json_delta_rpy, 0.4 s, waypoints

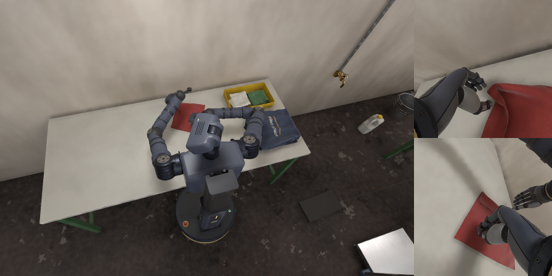R 478 -27 843, 12 -7 -99, 49 87 0, 0, tips 15 45 123, 21 52 126, 5 50 125, -13 51 122, -28 53 109. L 683 80 874, 0 0 -100, -88 -47 0, 34, tips 15 -22 125, 21 -71 126, 4 -71 125, -12 -72 121, -28 -74 109. Base. Camera -368 184 2170, 47 -18 -87, -28 -96 5

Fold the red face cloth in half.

{"right": {"position": {"x": 0.2, "y": 0.7, "z": -12.7}, "rotation": {"roll": 0.0, "pitch": 0.0, "yaw": -0.5}, "thumb": {"thumb_x": 2.4, "thumb_y": 14.1, "thumb_z": -6.0}, "index": {"index_x": -1.4, "index_y": -11.0, "index_z": -4.3}, "middle": {"middle_x": 0.2, "middle_y": -3.5, "middle_z": -1.7}, "ring": {"ring_x": 0.0, "ring_y": 0.5, "ring_z": 0.0}, "little": {"little_x": 0.2, "little_y": 0.7, "little_z": 0.0}}, "left": {"position": {"x": 11.0, "y": -7.0, "z": -18.0}, "grip": 0.40, "thumb": {"thumb_x": 0.0, "thumb_y": 2.1, "thumb_z": 0.0}, "index": {"index_x": 0.0, "index_y": -3.1, "index_z": 0.0}, "middle": {"middle_x": 0.0, "middle_y": -3.1, "middle_z": 0.0}, "ring": {"ring_x": 0.0, "ring_y": -3.1, "ring_z": 0.0}, "little": {"little_x": 0.0, "little_y": -2.0, "little_z": 0.0}}, "base": {"forward": 0.1, "left": 0.0, "turn_left": 0.0}}
